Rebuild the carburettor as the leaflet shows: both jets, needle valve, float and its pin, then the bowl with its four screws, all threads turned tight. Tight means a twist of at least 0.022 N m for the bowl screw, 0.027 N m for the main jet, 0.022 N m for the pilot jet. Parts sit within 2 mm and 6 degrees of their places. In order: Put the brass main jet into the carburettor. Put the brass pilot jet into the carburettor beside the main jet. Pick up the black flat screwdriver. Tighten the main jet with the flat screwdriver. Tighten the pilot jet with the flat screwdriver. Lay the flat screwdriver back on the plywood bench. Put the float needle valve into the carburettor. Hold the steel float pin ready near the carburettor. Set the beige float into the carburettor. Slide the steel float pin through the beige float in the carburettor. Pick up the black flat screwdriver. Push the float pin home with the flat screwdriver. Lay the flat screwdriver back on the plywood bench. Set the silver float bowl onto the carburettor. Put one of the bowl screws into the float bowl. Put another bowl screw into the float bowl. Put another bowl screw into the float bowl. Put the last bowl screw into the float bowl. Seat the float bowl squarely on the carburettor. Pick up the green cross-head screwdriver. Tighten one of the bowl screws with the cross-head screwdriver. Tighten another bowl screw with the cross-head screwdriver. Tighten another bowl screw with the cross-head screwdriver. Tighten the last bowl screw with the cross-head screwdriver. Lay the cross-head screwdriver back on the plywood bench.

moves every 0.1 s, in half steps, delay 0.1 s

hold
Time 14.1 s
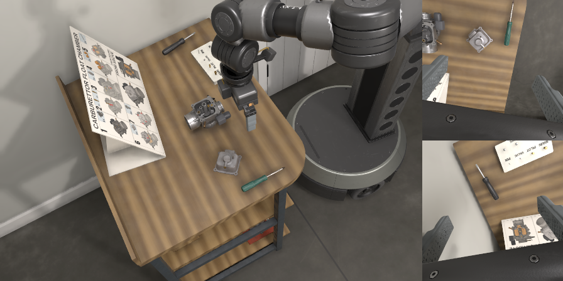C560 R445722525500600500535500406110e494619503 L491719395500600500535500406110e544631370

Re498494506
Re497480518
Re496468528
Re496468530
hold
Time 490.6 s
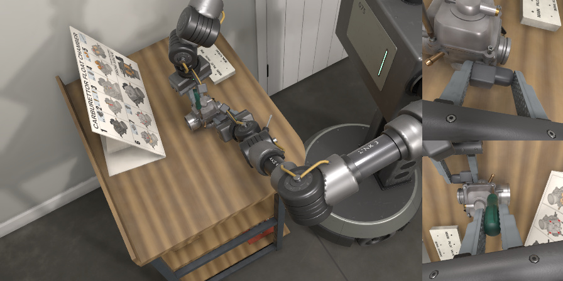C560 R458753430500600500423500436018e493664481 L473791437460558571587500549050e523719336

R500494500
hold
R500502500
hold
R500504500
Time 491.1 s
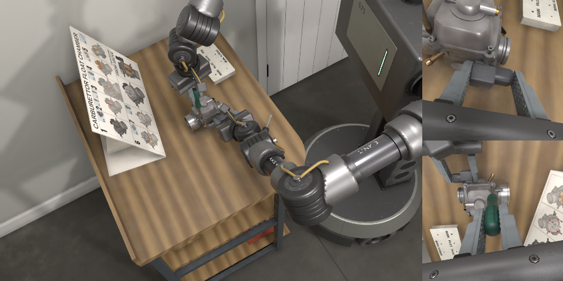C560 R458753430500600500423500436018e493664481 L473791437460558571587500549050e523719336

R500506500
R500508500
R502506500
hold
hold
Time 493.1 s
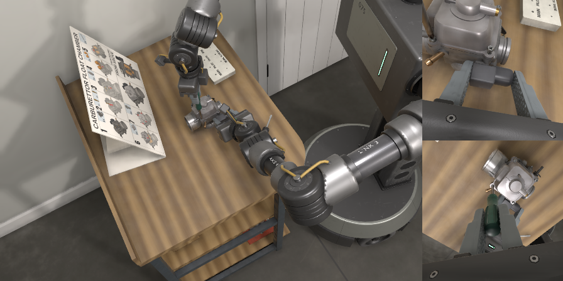C560 R458754430499600500536500593018e489671483 L474791437460558571587500549050e523719336

R502502498500628498500e500502498
R502502500498628498500e500500500
R502502500498626498500e498504500
R502502500498628498500e498504500
R502502500500626498500e500502498
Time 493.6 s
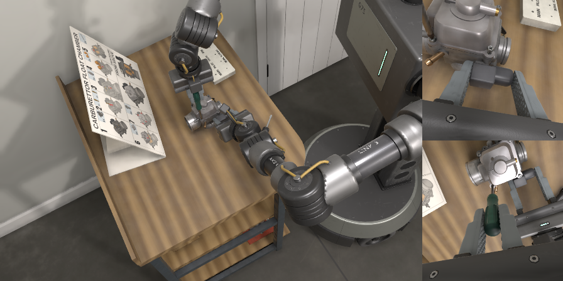C560 R458754430499600500597501522018e489670483 L474791437460557571587500549050e523719336

R502502500498626498500e498500498
R502502500498628498500e498502498
R500502500498620498500e500498498
R502502500500580498500
R502502498500534498500
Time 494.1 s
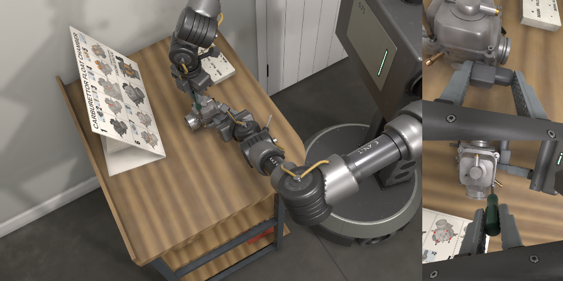C560 R458754430499600500569500428018e489670483 L474791437460558571587500549050e523719336

hold
R502500500
R502494500498500498500
R502490500
R502488500
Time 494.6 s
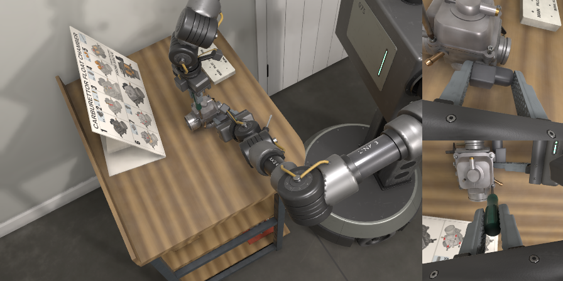C560 R458753430500600500564500423018e489670483 L474791437460558571587500549050e523719336

R500490500500492498500
R498494500500452500500
R498498500500408500500
R498500502500380502500
R500498502500374502500
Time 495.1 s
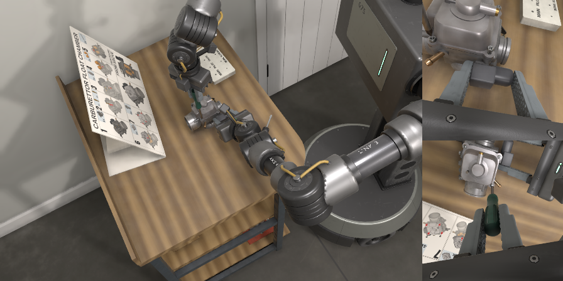C560 R458752430501600500589499454018e490668482 L474791437460558572587500549050e523719336

R500498502500374502500
R502498500500374500500
R500500500500374500500e507490495
R500500500500374500500e500500498
R500500500500374500500
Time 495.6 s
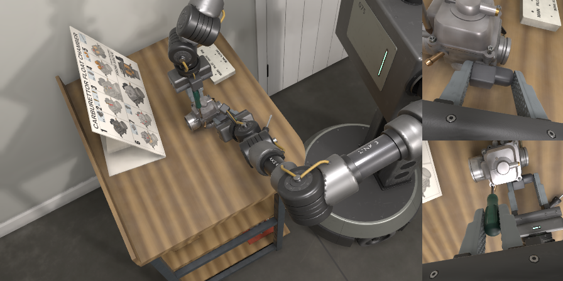C560 R458752430500600500576500565018e493664481 L474791437460558571587500549050e523719337

R500500500500374500500e502498500
R502498500500374502500e500500502
R502498500500372500500e495506505
R500498502500372500500
R500500500500372500500e500498500
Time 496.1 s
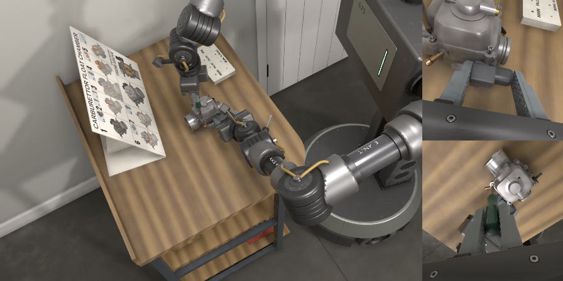C560 R458752430500600500492500600018e493663481 L474791437460558571587500549050e523719336

R500500500500372500500e500502502
R500500500500374500500e497506504
R500500502500374500500
R500500500500372500500e502498502
R500498500500374500500e500500502
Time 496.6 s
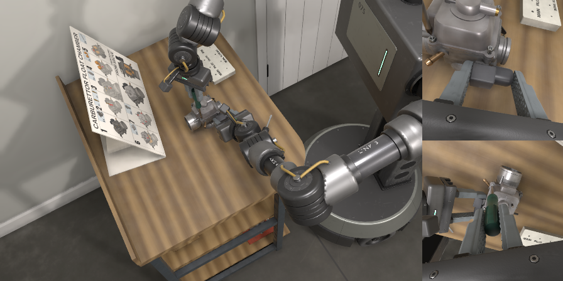C560 R458752430500600500409500540018e493663480 L473791437460558572587500549050e523719336

R500498500498372500500e498502502
R500500502500374500500e500500500
R500500500500382500500e500502500
R500500500500422500500
R500500500500464500500
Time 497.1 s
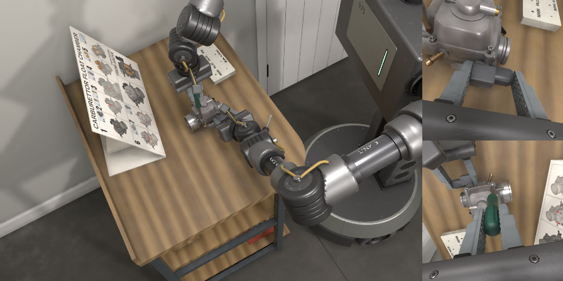C560 R458752430500600500418500442018e493663481 L473791437460558571587500549050e523719336

Re496504501
hold
R500502500500500500500
hold
R502506500
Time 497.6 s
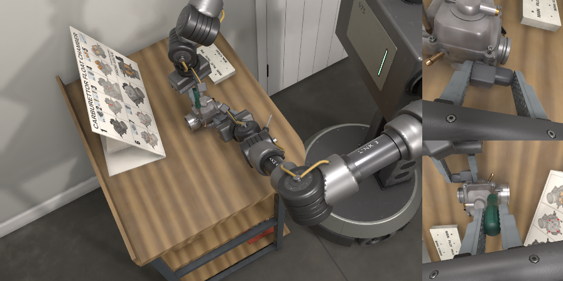C560 R457753430500600500423500436018e493664481 L473791437460558571587500549050e523719336

R502508500
hold
R500502500
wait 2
R500496500
R500490500
hold
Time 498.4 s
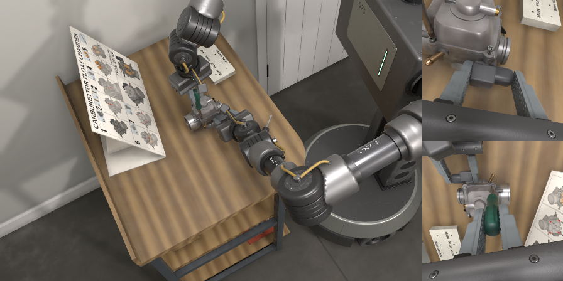C560 R458754430500600500423500436018e493664481 L473791437460558571587500549050e523719336

R500494500
hold
R500500500
R500502500
hold
R500506500
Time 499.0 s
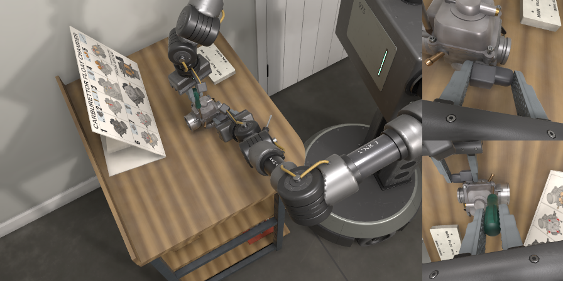C560 R458753430500600500423500436018e493664481 L473791437460558571587500549050e523719336

R500508500
hold
R500502500
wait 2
R502494500
R504490501
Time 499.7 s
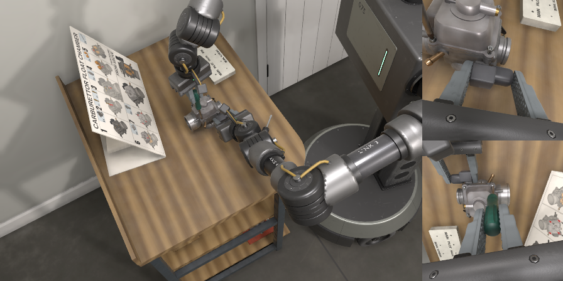C560 R457754430500600500423500436018e493665481 L473791437460558571587500549050e523719336

R504488501
R502488500
R500478500
R500466500
R500472500
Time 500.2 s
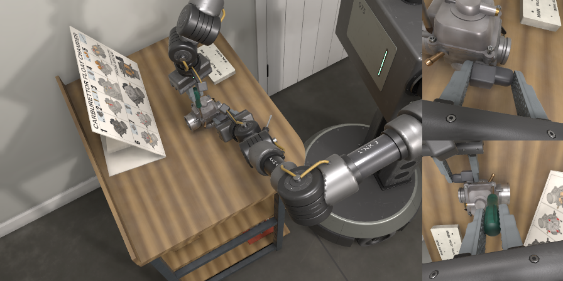C560 R458750430500600500423500436018e494662481 L473791437460558571587500549050e523719336

hold
hold
R500500500
hold
R500502500500508500500
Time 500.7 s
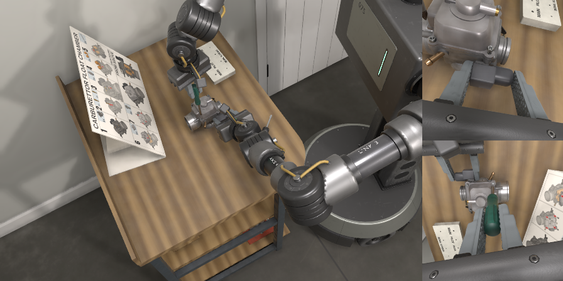C560 R458748430500600500423500436018e495661481 L473791437460558571587500549050e523719336

R500510500500520500500
R498516500500532500500
R498520500500540500500
R498518502500540500500
R500518502500538500500
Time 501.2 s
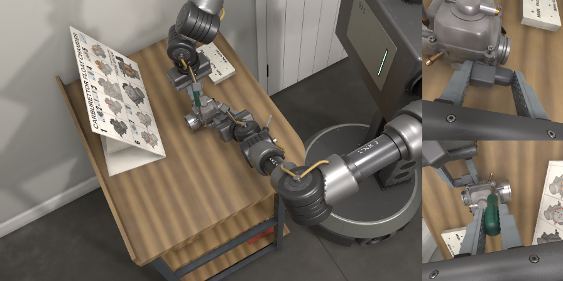C560 R458751430500600500411500455018e492665481 L473791437460558571587500549050e523719336

R500512500500528500500
hold
R502502500500504500500
R502500500
R500502500
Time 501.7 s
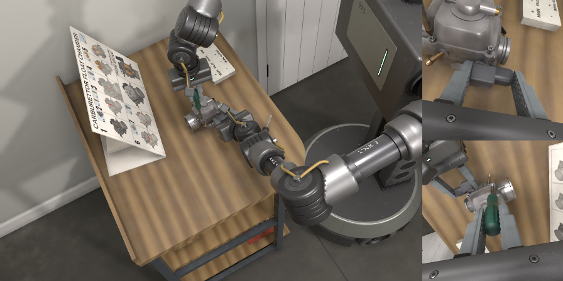C560 R458753430500600500405500470018e491666482 L473791437460558572587500549050e523719337

R500502500
R500504500
R500506500
R500508500
hold
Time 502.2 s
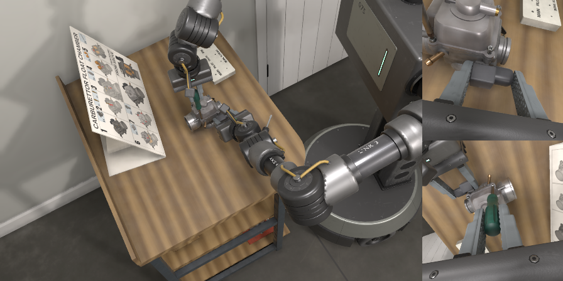C560 R458754430500600500405500470018e491667481 L473791437460558571587500549050e523719336

hold
R502504500500548500500
R502506500500596500500
R500506500500624498500
R500506500498626498500e489520502
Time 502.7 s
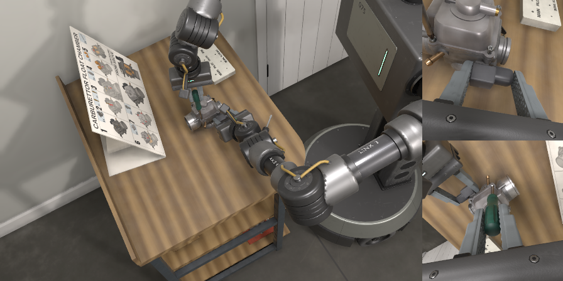C560 R458754430499600500400499509018e489670482 L473791437460558571587500549050e523719336

R502506500498628500500e495506503
R502506500500630500500e500498502
R502506498500628500500e498504498
R500506498500630498500e500504498
R500506498500628500500e498506498
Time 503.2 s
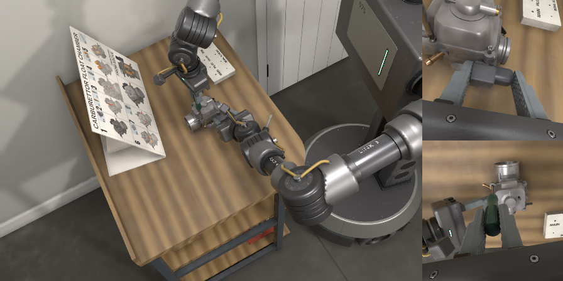C560 R458754430500600500450500587018e489671482 L474791437460558571587500549050e523719337

R500506500500628500500e498506502
R500506500500628500500e498504502
R500506500500630500500e500500500
R500506498500628500500e498504500
R500506498500630500500e500502502
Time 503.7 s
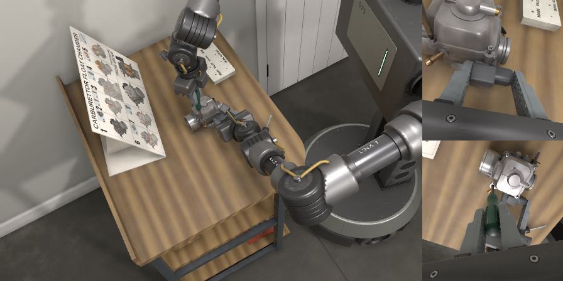C560 R458754430500600500552500586018e489671482 L474791437460558571587500549050e523719336

R500504500500628500500e498504500
R500504500500628500500e498506502
R500504500500630500500e498504502
R500504500498628500500e500498500
R500504500500630500500e500502500
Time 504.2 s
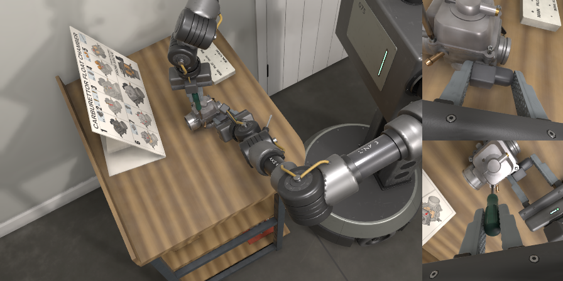C560 R458754430500600500599500485018e489671482 L474791437460558571587500549050e523719337

R500504500500628500500e498504500
R498504500500628498500
R500504500498622500500e495506503
R500504500500584500500
hold
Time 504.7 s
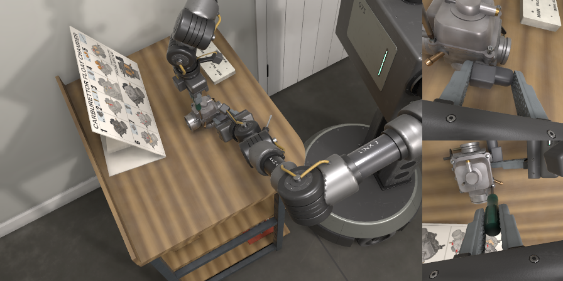C560 R457754430500600500545500411018e489672482 L474791437460558571587500549050e523719337

hold
hold
R500498500
R500492500
R500490500
R500492500498494500500
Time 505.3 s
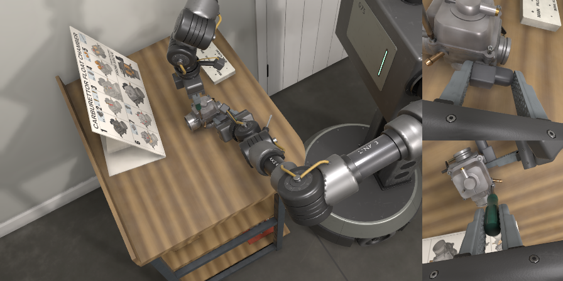C560 R457754430500600500531500405018e489672482 L474791437460558571587500549050e523719336

R500496500498458500500e507484497
R500498500500416500500
R502498500500390500500
R502498500500384500500
R502500500500386500500
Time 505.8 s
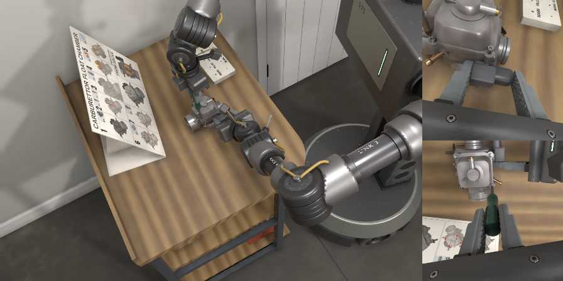C560 R457753430501600500576500435018e491667481 L474791437460558571587500549050e523719337

R500498500500384502500
R502500500500384502500e509486497
R502498500500384500500
R502500500500384500500e502496498
R500498500500384500500e498502502
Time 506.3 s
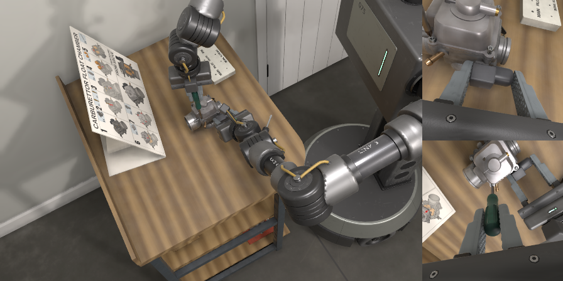C560 R458753430500600500598500518018e493664480 L474791437460558571587500549050e523719336

R500500502500384500500
R500500502500384500500e500498500
R502500500500384500500e500502502
R502500500500384500500e495506503
R500500500500384500500
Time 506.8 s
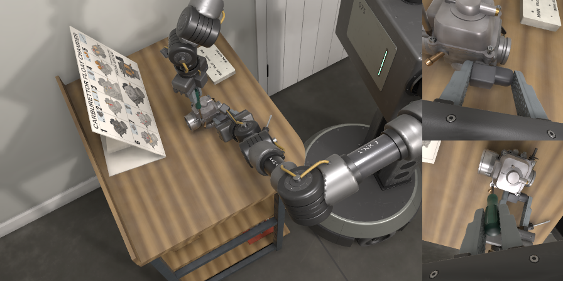C560 R458753430500600500540500591018e493664480 L474791437460558572587500549050e523719337

R500498500500390500500e500498502
R502498500500426500500
R500500502498468500500
hold
R500502500
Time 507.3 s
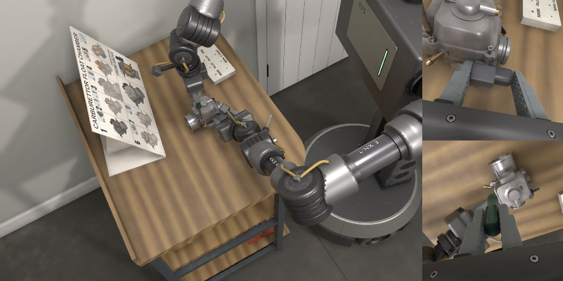C560 R458753430500600500470500595018e493664480 L473791437460558572587500549050e523719337

hold
R502502498
R502506500
R500508500
R500506502
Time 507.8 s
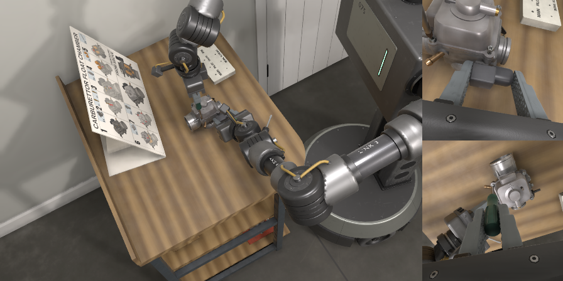C560 R458754430500600499470501595018e493664481 L473791437460558571587500549050e523719337

hold
hold
hold
R500498502
R500494502
R500492502
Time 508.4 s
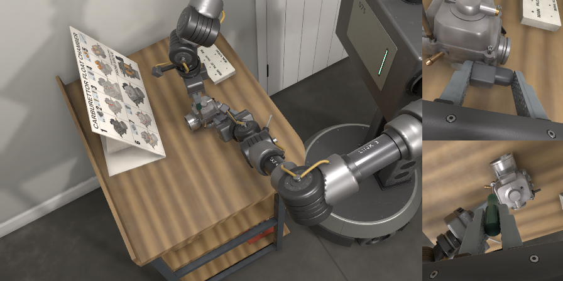C560 R458754430500600499470501595018e493664481 L473791437460558571587500549050e523719337

hold
R500498500
hold
R500502500
R500504500
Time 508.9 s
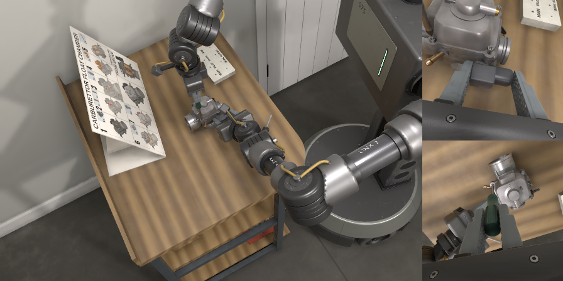C560 R458753430500600499470501595018e493664481 L473791437460558571587500549050e523719337

R500506500
R500508500
hold
R502502500500498500500
hold
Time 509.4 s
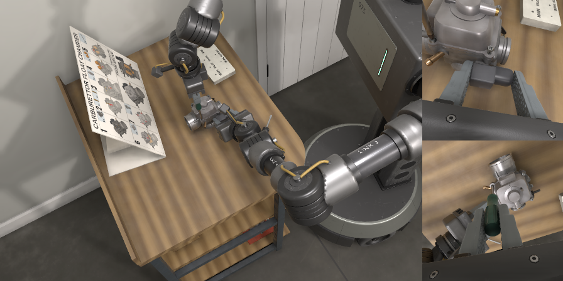C560 R458754430500600500470500595018e492665481 L473791437460558571587500549050e523719337

hold
hold
R500502498500546498500
R500504498500590498500
R500504498500616500500
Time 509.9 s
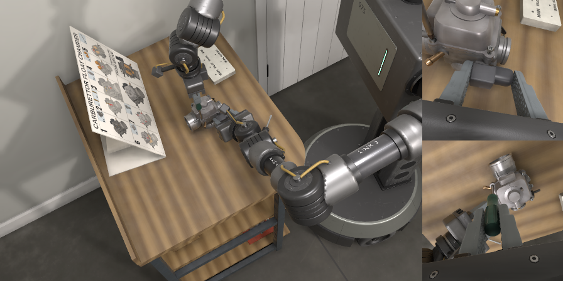C560 R458754430500600500486500599018e491666481 L473791437460557571587500549050e523719337

R500504498500620500500
R500504500498620500500
R500504500498620500500e491516504
R500504500498620500500e496508501
R500504498500620498500e500504498
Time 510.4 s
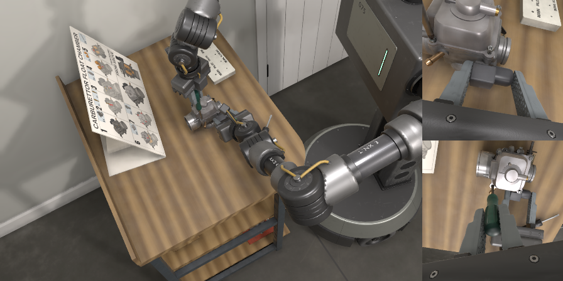C560 R458754430500600500576500565018e489671482 L473791437460558571587500549050e523719336

R500504498500620498500e500502498
R500504500500616500500e500502500
R500504500498588500500e500498502
R500504500498556500500
R500504500498536498500
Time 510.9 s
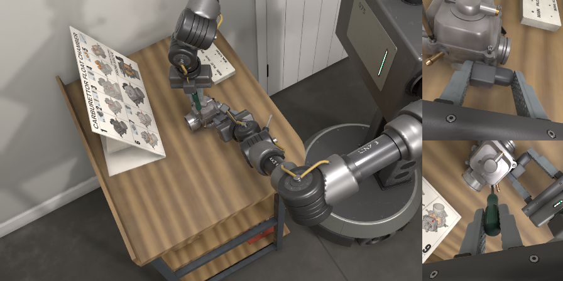C560 R458754430500600500599500488018e489671482 L474791437460558571587500549050e523719336

R500504498500532500500e498504500
R500504498500532500500
R500504498500530500500
R500504500498530500500e498502502
R500504500498532500500e502494502
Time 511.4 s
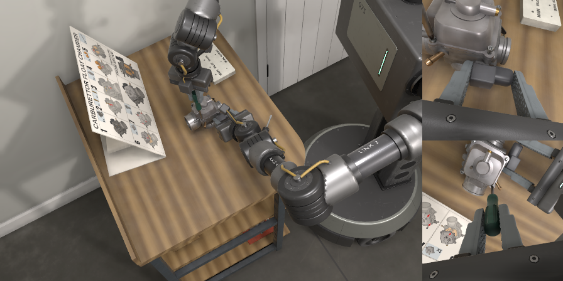C560 R458754430500600501591500458018e489671482 L474791437460558571587500549050e523719337

R500504500498532500500
R500504500500532500500
R500504500500530498500
R500504500498532500500
R500504500498530500500e500500502
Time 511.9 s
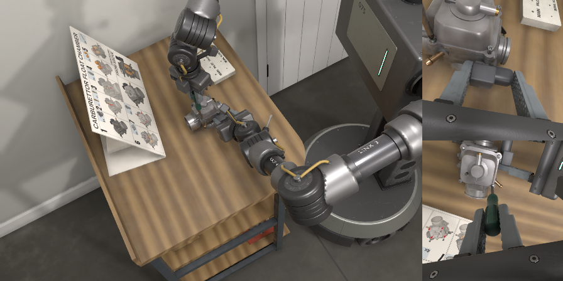C560 R457754430500600500577500436018e489672482 L474791437460558571587500549050e523719337

R500504500500532500500e504494499
R500504500500530500500
R500504500500530500500
hold
R500504500498508500500
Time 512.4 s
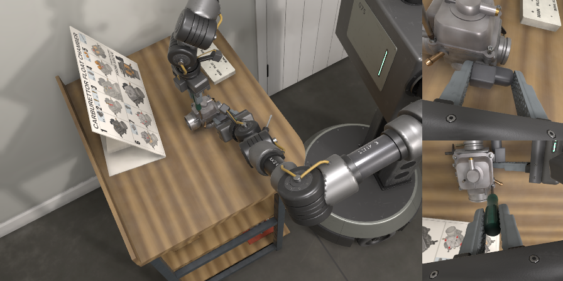C560 R457754430500600500560500420018e489671482 L474791437460558571587500549050e523719337

R500504500500502500500
hold
hold
hold
R500498500
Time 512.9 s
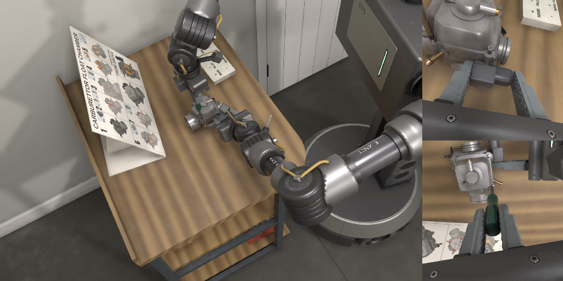C560 R457754430500600500557500418018e489671482 L474791437460558571587500549050e523719337

R500492500
R500488500
R500488500500492500500
R500492500500452500500
R500494500500408500500e513474494
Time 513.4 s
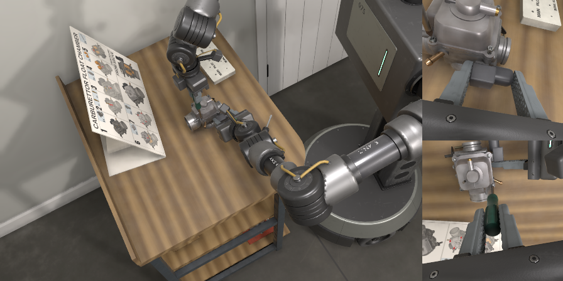C560 R457753430500600500560500420018e490670482 L474791437460558571587500549050e523719336

R502494498500380500500
R502492500500376500500
R502492500500374500500
R500494502500376500500
R500494500500374500500e508488499
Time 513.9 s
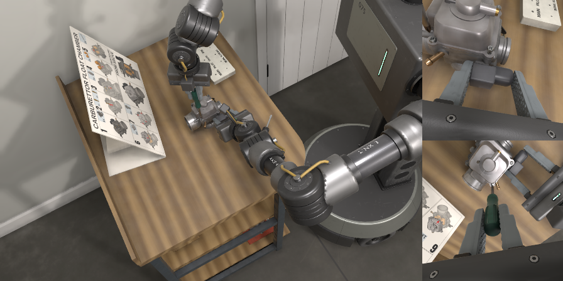C560 R458751430500600500600500508018e494663480 L474791437460558571587500549050e523719336

R500494500498374500500e502496502
R500494500498374500500e499500504
R500494502500374500500e504494501
R502492502500372502500e502494500
R502492500500374500500e502496500
